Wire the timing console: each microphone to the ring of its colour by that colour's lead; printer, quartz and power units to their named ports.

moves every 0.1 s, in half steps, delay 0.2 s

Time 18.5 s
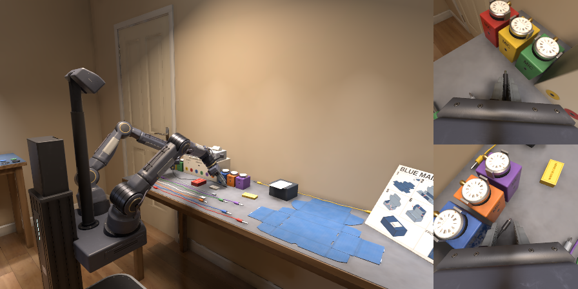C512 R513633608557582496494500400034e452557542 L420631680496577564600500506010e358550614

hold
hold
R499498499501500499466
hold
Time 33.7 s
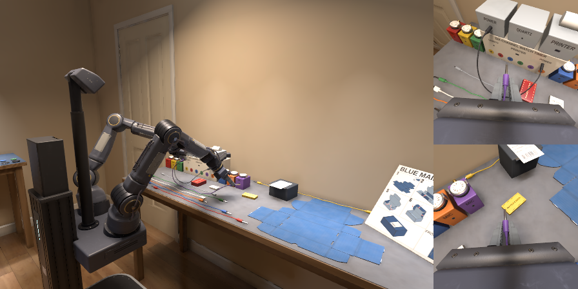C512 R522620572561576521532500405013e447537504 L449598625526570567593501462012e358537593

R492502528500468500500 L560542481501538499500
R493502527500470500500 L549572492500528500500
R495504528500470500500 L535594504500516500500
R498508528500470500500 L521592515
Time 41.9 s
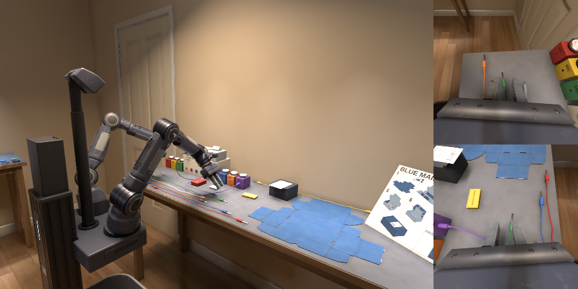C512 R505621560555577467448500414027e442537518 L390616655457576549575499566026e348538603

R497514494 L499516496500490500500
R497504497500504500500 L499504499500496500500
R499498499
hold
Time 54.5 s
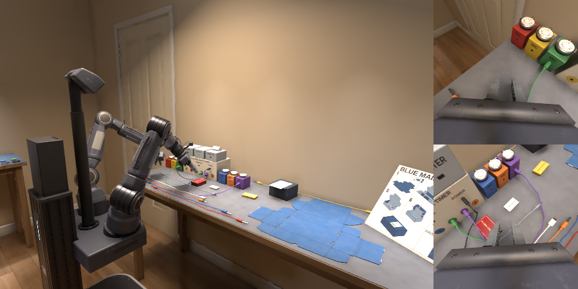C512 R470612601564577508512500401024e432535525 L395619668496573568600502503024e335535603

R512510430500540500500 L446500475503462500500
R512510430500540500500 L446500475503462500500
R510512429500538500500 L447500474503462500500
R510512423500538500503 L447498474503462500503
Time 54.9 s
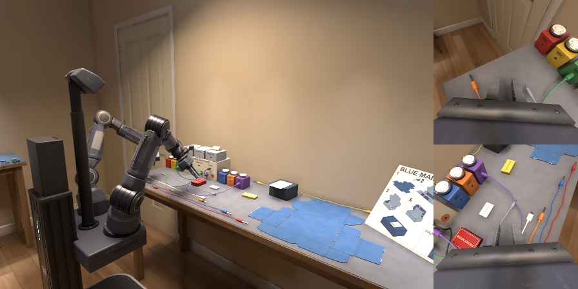C512 R473615585564577490484500401024e432533522 L383619663478572566595502530024e335534601

R510512418500540500500 L447500474501462501500
R510514418500540500500 L449504475501464501500
R509522428497540500500 L456512477503464500500
R506528445500536500500 L467518482503466500500
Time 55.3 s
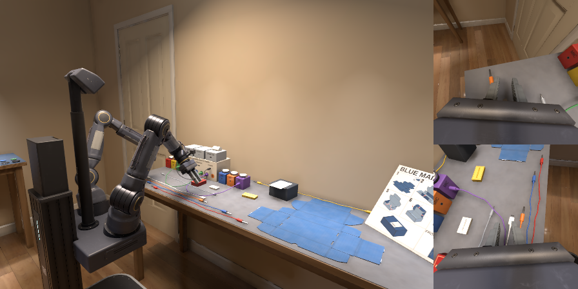C512 R475617569558577473457501410027e432533518 L372619658461571559584501555027e335533600

R501530467500530500500 L481522490501470501500
R497524486500520500500e516512521 L491522494501480501500
R499514496500510500500 L497514497501490501500
R499504499500504500500
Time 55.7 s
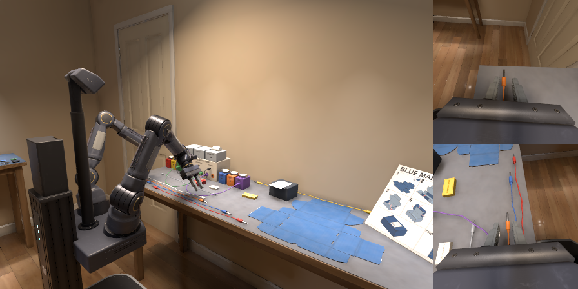C512 R477623557549577458435500424027e434533519 L365623654447570549568500574027e338535601

hold
hold
hold
hold
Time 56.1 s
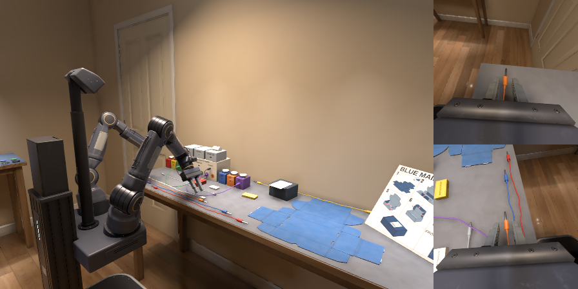C512 R477625557547576456431500428027e435535521 L365625654445569547564500577027e341536603

L499500499
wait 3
R503516494500496500500 L496516501
R507534490500494500500 L490532504
R508540489500494500500 L489540506499502499500
R506536491500494500500 L492536506e507514518
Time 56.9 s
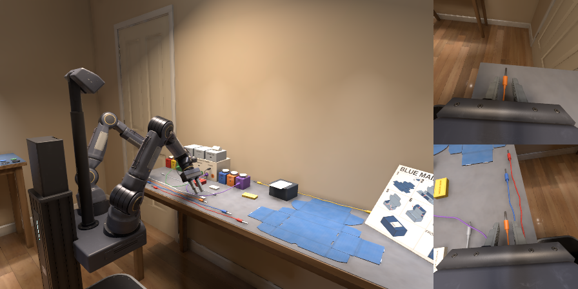C512 R477627557548576456433500426027e436535521 L365627655445569547564500576027e341536603

R504532493 L493532504
R503526494 L494526500
R501514496 L497514500
R499504499 L499504499
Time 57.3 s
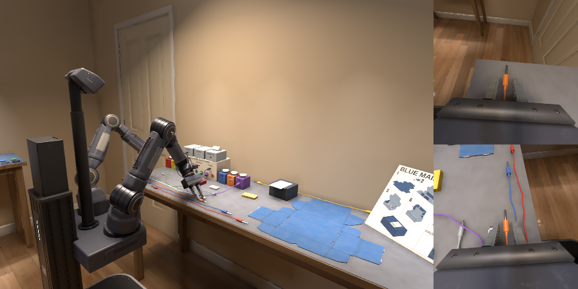C512 R479635555549576458435500424027e437536523 L363635656446570547565500576027e343539606

hold
R499500499501500501473 L499498499500500500473
L499498499
hold
hold
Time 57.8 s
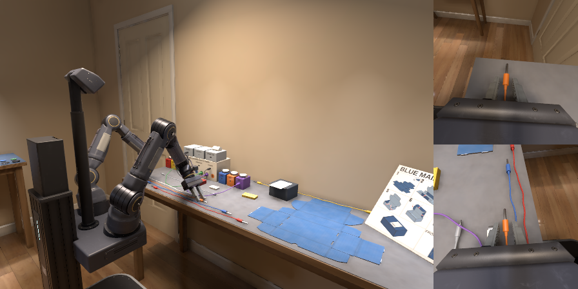C512 R479636555549577458435500424027e438537524 L363636656446570547565500576027e344539607

hold
hold
hold
hold
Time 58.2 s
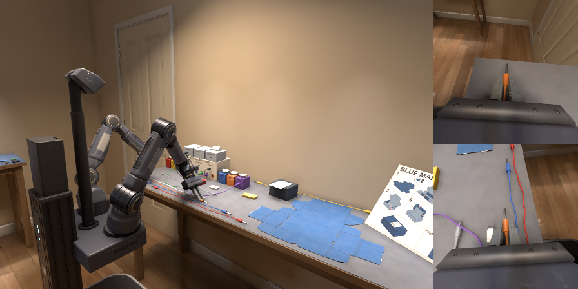C512 R479636555548577458435500424013e438537524 L363636656446570547565500576012e344539607

R497486503501496499500 L504480496500508500500
R494472509501490499500 L510458493500516500500
R495460511503482500500 L510434487500522500500
R500456517504474501500 L510418484500526500500
R510462521506470500500 L515408479500532500500
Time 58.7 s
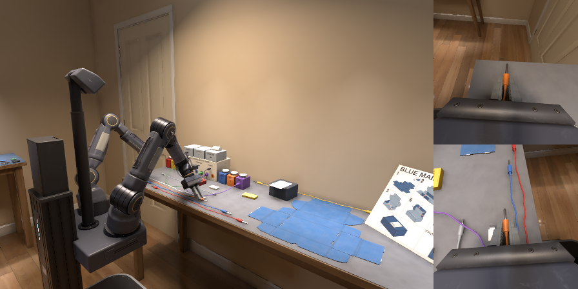C512 R478634556550577460437501422013e437536522 L364632655448570549569500572012e341537605

R519474521506470500500 L528412474501534501500
R527482521506470500500 L556432468501536501500
R531486522506470500500 L584458465500538500500
R533486523506470500500 L604476461500538500500
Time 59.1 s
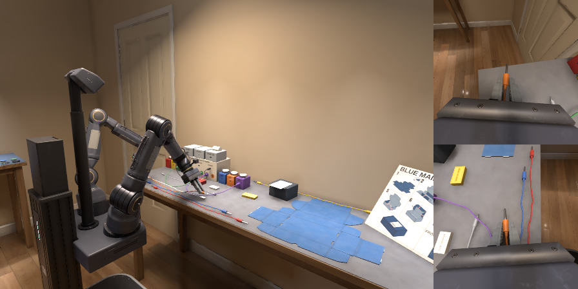C512 R480627560556578473454503411013e435533515 L368615651461570560583500555012e329531596

R530486524506470500500 L608484460500538500500
R530484524508470500500 L612486458501540499500
R529486522507470501500 L610486459501538499500
R529486522506470500500 L612486458500538500500
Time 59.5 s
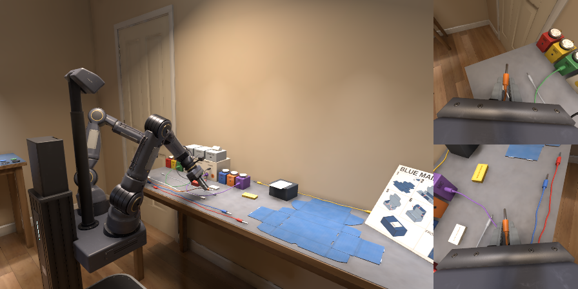C512 R487624565560579489474506404013e435532509 L388608644478570568595501530012e333530594

R530488524506470500500 L612486458500538500500
R529490522506470500500 L610486459499538499500e543512505
R529490522506470500500 L611486457499540499500
R529492522506468500500 L611486457500540500500
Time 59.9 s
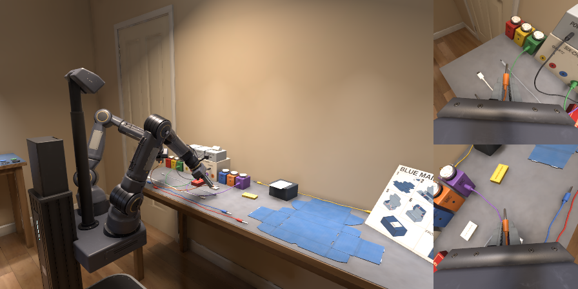C512 R493621570560579506496511401013e436532505 L411605635497569572600501503012e342531593

R527496524507468501500 L611486457501540499500
R527500524507470501500 L608486457500538497500
R529502525506470500500 L612486456500538497500
R529502525506470500500 L612486456500538500500
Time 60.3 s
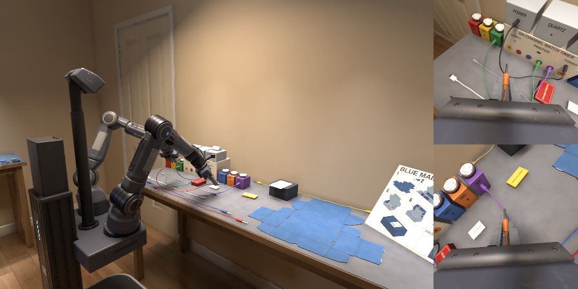C512 R500620575557579523518515403013e438532502 L435603626517570570597501475012e352534593

R526502522506470500500 L610490456500538500500
R526500522506470500500 L603510460501536499500e554534508
R527502524506470500500 L596534470500534497500
R526504525506470500500 L569568489499522499500
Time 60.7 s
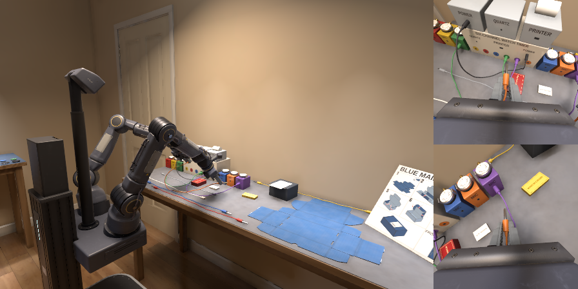C512 R506621580550578537538519410013e442534500 L459600617535570562587501450012e363539592

R523504528506468500500 L544592504499512499500
R516508532506468500500 L523594514501504499500
R511514541507470498500 L516582521
R498522548506474500500 L519558527
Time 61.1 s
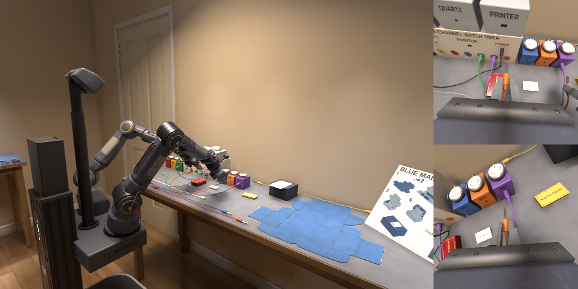C512 R512622586540577550557523421013e451540497 L475613614546570555577500436012e374548594

R488526553504478499500 L522540532
R484522546503486500500 L523524534
R486514534503490500500 L520514531
R492506517 L510504518
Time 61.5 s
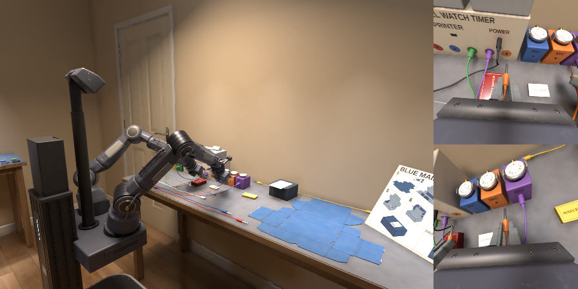C512 R513627595529575560571525434013e461549498 L480627619546570555577500436012e381555596

L503500506
hold
L497498500
hold
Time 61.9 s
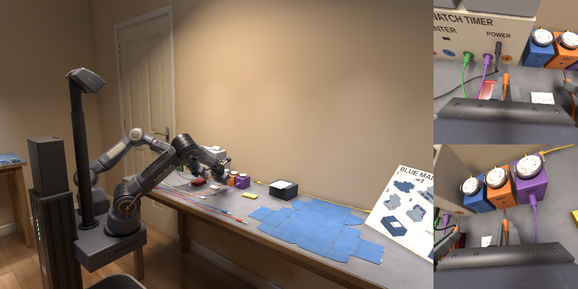C512 R511629600526574562574526438013e464552500 L483629623546570555576500436012e383558597

hold
R497498500
L496496501
hold
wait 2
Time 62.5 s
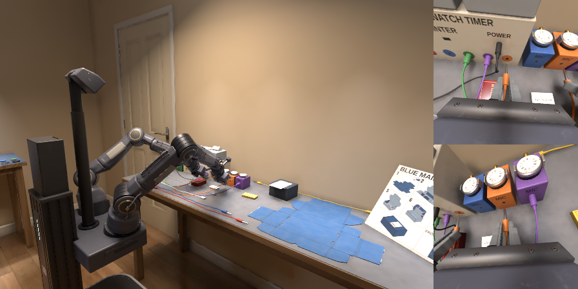C512 R511629600526574562574526438013e464552500 L483629623546570555576500436012e383558597

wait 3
R502498507500498500500 L503500506
R507498515 L509500514499500501500
R510498518500498500500 L512500517
R507496515 L510498515
R509496514 L509498511
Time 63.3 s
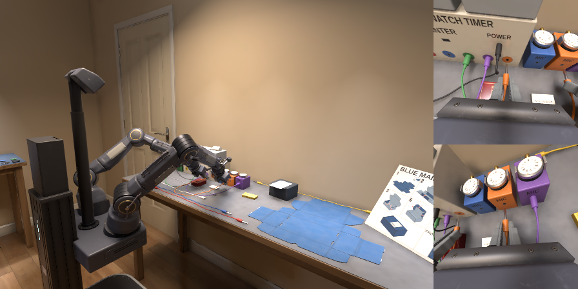C512 R512629601526574562574526438013e465553501 L484629625546570555577500436012e384559597

R510496515 L510498513
R513498518 L513498518
R516498521501500499500 L516498521501500499500
R516498521503500497500 L516498524503500497500
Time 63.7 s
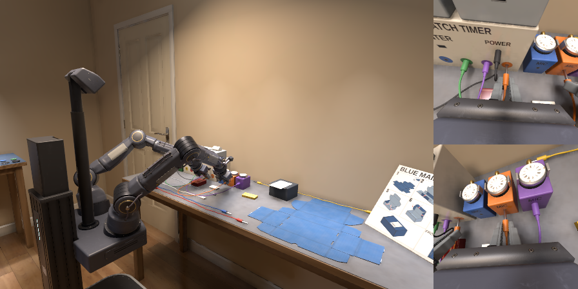C512 R515629604525574562574526438013e467555503 L486629627546570555576500436012e385562598

R517498525 L520498531
R517496525 L522498532
R522498529 L525498535504500496500e513530510
R516498521 L522496532
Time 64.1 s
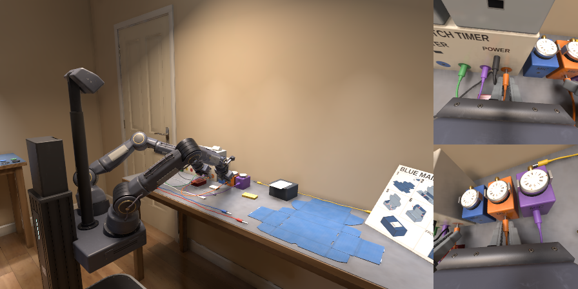C512 R517629607525574562574526439013e468558506 L489629630545571555577500436012e387565599

hold
L516496524
hold
hold
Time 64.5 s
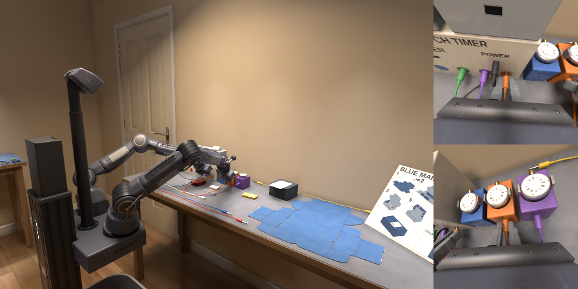C512 R519629609525575562574526438013e469560509 L490629632545571555577501436012e389568600

hold
R512496517
hold
R512496517506502494500
hold
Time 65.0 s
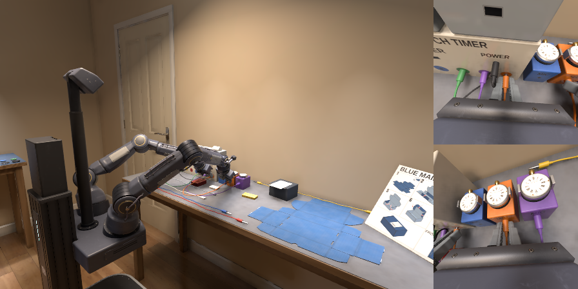C512 R519629609525575561574526438013e469560509 L490629632545570555577501436012e389568600

hold
R507496513506500497500 L509496514500502497500
R503496506 L504496510499502499500
R499496501503500497500 L500498506499502501500
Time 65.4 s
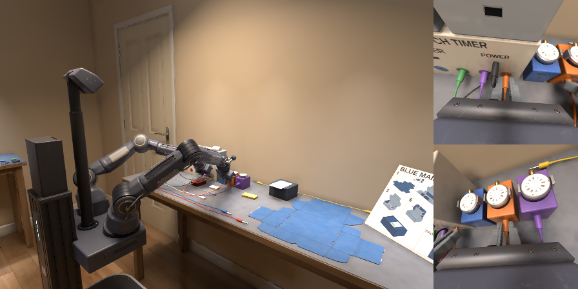C512 R519629609525575561574526438013e469560509 L491629632545570555577501436012e389568600

R496496499501500499500 L496498501497502503500
R496496499e503502494 L496498501
Re503504494 L496498501499502501500
R496496499
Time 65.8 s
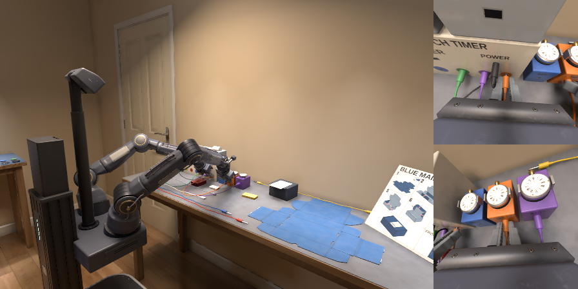C512 R519629609525574562574526439013e469559508 L491629632544572554577501436012e388568600

hold
R496496499500500500512 L497498500499502501510
L497498500499500501507
hold
hold
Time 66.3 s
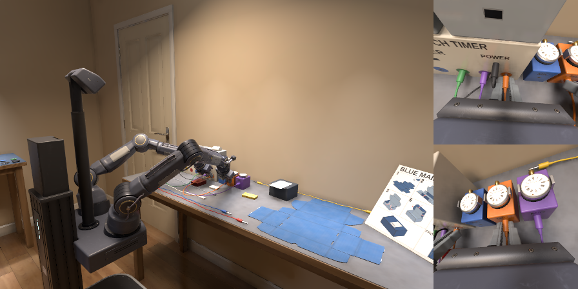C512 R519629609525574562574526438013e469559507 L490629632545572553576501435012e388567600

hold
hold
L496498501500502500500
L493498499
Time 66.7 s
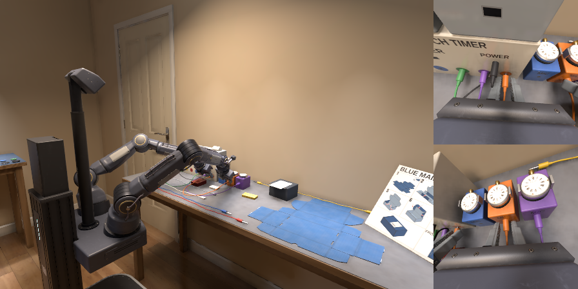C512 R519629609525574562574526439025e469559507 L490629632544572553576501435019e388568600

L491496497
L493496496
hold
hold
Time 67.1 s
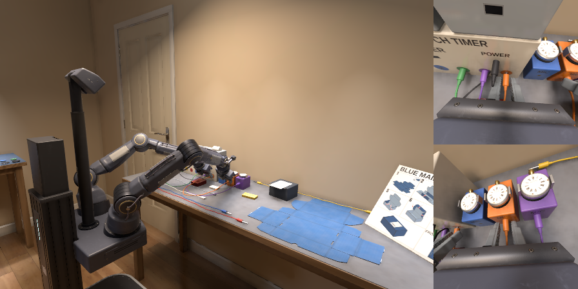C512 R519629609525574562574526439025e469559507 L490629631545572553576501435019e387567600

L497498500500500500481
hold
hold
hold
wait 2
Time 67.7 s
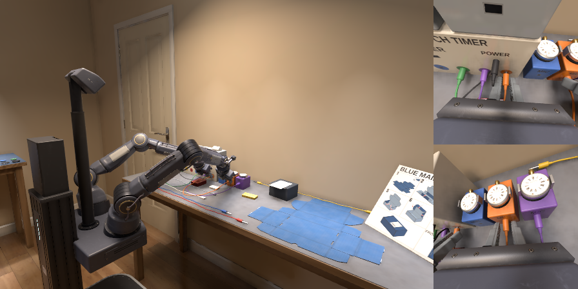C512 R519629609525574562574526439025e469559507 L490629631545572553576501435013e387567600

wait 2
L502496507
L509496514501500499500
L513496521503500497500
L517496525504500496500
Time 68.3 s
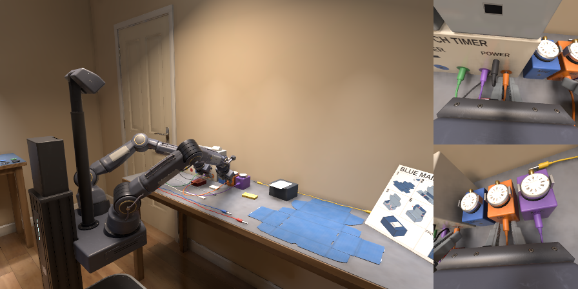C512 R519629609525574562574526439025e469559507 L490629631544573553576501435012e387567600

L515496522
hold
hold
hold
hold
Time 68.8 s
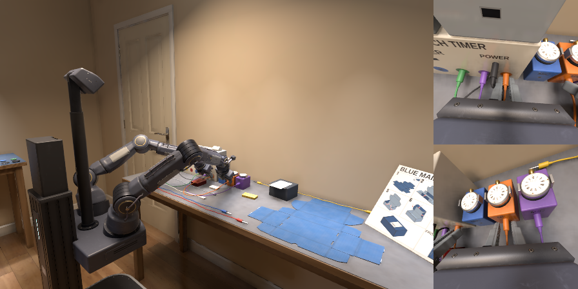C512 R518629609525574562574526439025e469559507 L491629632543573553576502435012e389569600

hold
L503496508501502496500
L494496500500502497500
L494496497
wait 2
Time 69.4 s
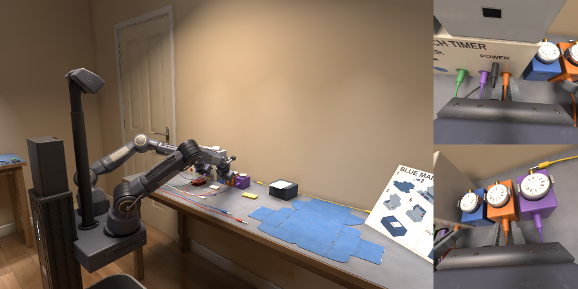C512 R519629609525574562574526439025e469559507 L490629632544573553576501435012e388568600

hold
L496496499500500500510
L496496499500500500508
hold
L494496497
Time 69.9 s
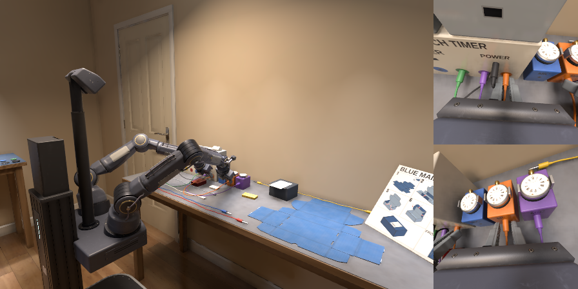C512 R519629609525574562574526439025e469559507 L490629632545572553576501435012e388567600

hold
hold
R496496499 L496496499500498500500
R490486485499506499500 L484488488500494500500
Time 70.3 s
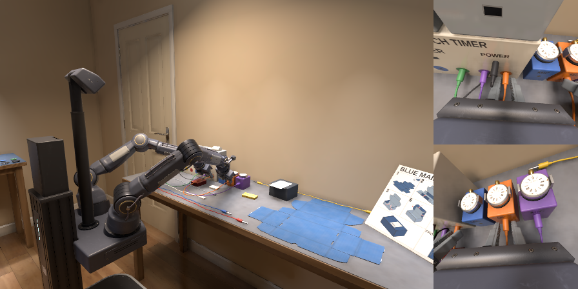C512 R519629609525574562574526439025e469559507 L490629632545572553576501435020e388567600

R481472468499512499500 L471478472500488500500
R472460448497518500500 L458462457499482499500
R472458434494526500500 L451448450497476500500
R478466428493532499500 L453426460497468500500
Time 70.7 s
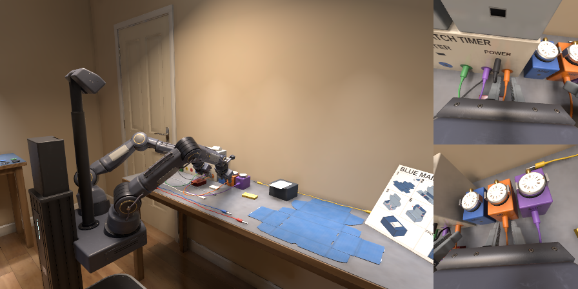C512 R517627606528574561572525435025e466554505 L488627629542572555579501438020e387564598

R485480427493536499500 L453418474499464501500e492472470
R492492428493536499500 L439434485499462501500e484472482
R493496429493538499500 L416460494499462499500
R493496429492538500500e462476494 L397486500499464499500
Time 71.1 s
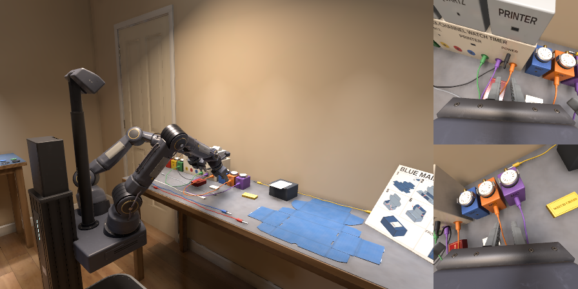C512 R513620591541576550556522420025e452541502 L478613621530573562590500456020e384556592

R493496429492538500500 L387504505497464500500
R496498427493538499500 L381516505499462501500
R493498429493538499500 L384518505499462501500
R493498429494538500500 L391516503497462500500
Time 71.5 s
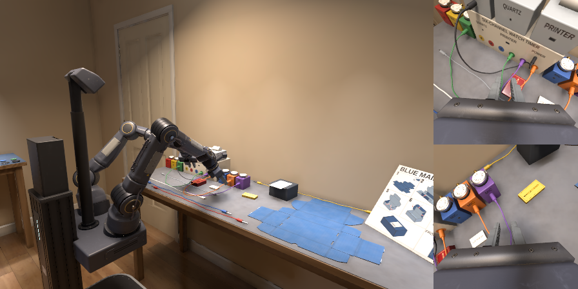C512 R512620576552579533533517407025e443535500 L459609621514574566598499481020e375547591

R493498429494538500500 L397516503497462500500
R492498428492538500500 L405514503497462500500
R490498427492538500500 L415512501497462500500
R490498429493538499500 L424510501497462500500
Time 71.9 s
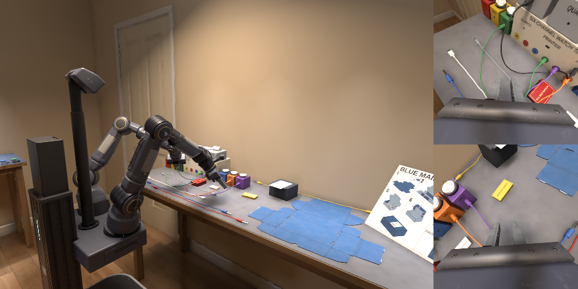C512 R511620561559579515507513401025e438532498 L436613621495574567600498508020e366541591

R490498427493538499500 L425512500499460501500e486498509
R490498429492536500500 L424512498499462501500e483496512
R490498429492536500503 L418512499497462500505
R487498429493538499500 L411512500497462500500
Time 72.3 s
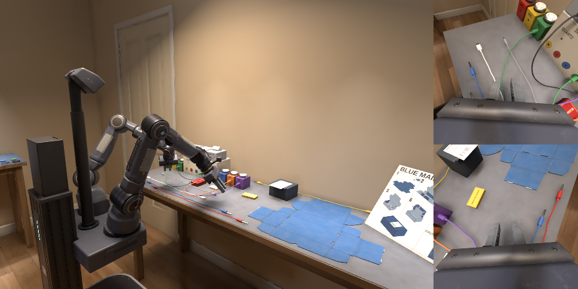C512 R509620546561579494479508403025e435531496 L419615622477575562593499536020e362538592

R488502432493538499500 L408516500499462499506
R491510444493536499500 L421522499499462499500
R491518455492536500503 L436530497497464500500
R493522476494528500500 L467530496499472501500
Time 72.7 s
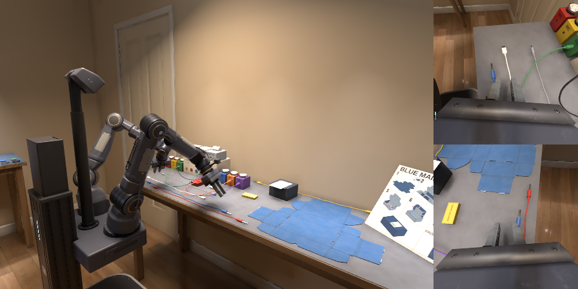C512 R508620531556578474454503411025e434530495 L402618622462576553580499559024e355536594

R496522490496520499500 L486524497499480501500
R499514496 L496514499
L497504497500496500500
R496496499500500500500
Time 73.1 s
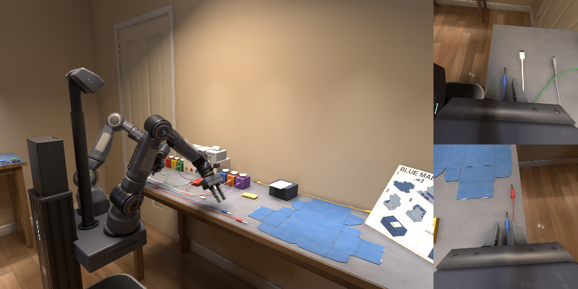C512 R506624525550577459437500423028e438532501 L393624621452576542566500575026e356537596

L499498499
R499498501
hold
hold
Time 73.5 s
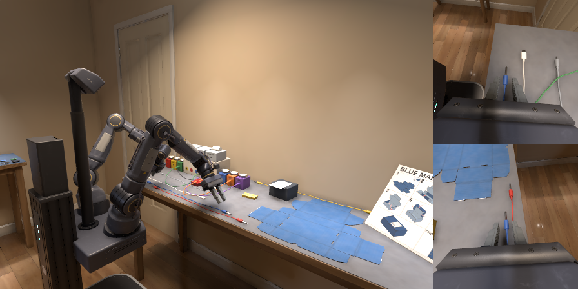C512 R506625525549576458435500424028e438532501 L393625621451576542564500576026e356537596

L499500499
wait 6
R501516493 L494516503
R505534489 L489532509499500499500
R508542489 L487540510
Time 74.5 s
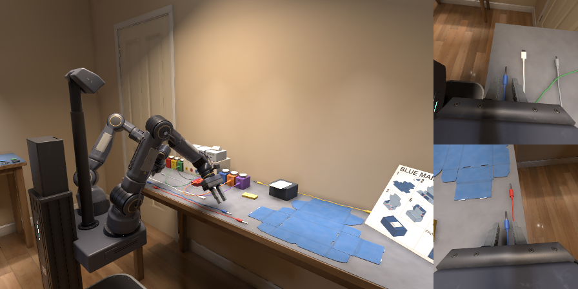C512 R506625525549576458436500424028e438532502 L393625621451576542565500576026e356537596

R506536491 L487538507
R503532494501500501500 L490534504
R501524496 L494526503
R500514497 L497514500
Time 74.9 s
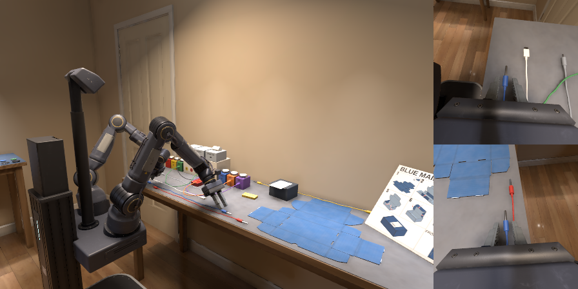C512 R508633523549576458436499424028e441534505 L391633623451577541565500576026e358539597

hold
hold
R497500500500500500473 L499500499500500500474
hold
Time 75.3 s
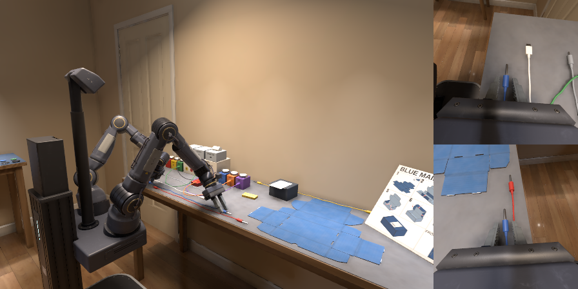C512 R509636523549577458436499424027e443535506 L391636623451577541564500576026e360540598

hold
L497498500
R500500503501500499500
hold
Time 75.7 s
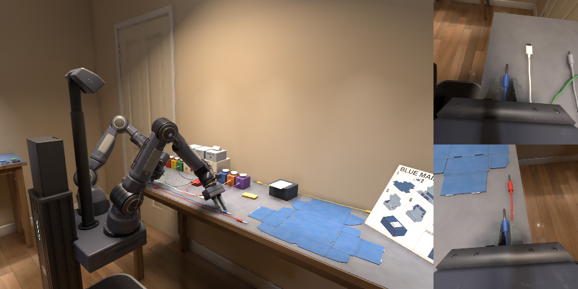C512 R508636522548577458435499424013e443535507 L391636623451577541564500576019e360540598

hold
hold
R497488506501494499500 L506480497500508500500
R495474511501488499500 L513462496500516500500e480488495
R490460519501482499500 L527444498501526499500
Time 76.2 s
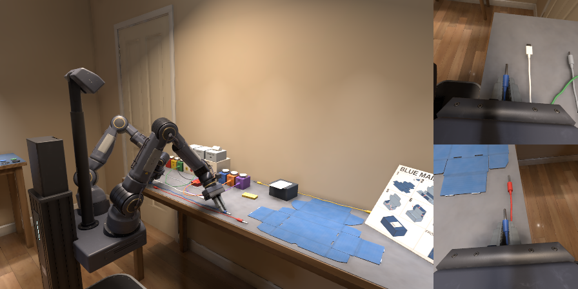C512 R508636522548577458435499424013e443535507 L391636623451577541564500576012e360540598

R486454529500476500500 L541436506501532499500
R488460541500472500500 L553438512500536500500
R490470554500470500500 L558448517500538500500
R490480560500468500500 L553460520500538500500
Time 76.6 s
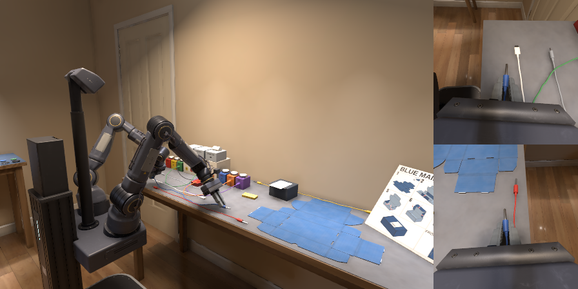C512 R507629526554577465445500416013e438532502 L396626623459577549576500565012e355537596

R490484562500468500500 L546466519500538500500
R490486565500468500500 L538470515501540499500
R490486562500470500500 L533476512501538499500
R488486564500470500500 L531478511500538500500
